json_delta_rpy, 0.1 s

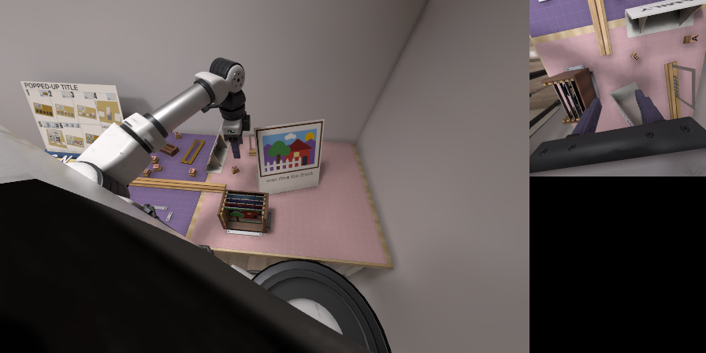R 597 327 207, -1 -1 -100, 90 44 -1, 60. Base. Head 28 51. Camera 237 36 626, 55 29 -78, 47 -88 0

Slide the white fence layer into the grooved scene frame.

{"arm": {"position": {"x": 21.1, "y": 9.5, "z": 0.7}, "rotation": {"roll": 0.4, "pitch": 0.1, "yaw": 0.2}}}
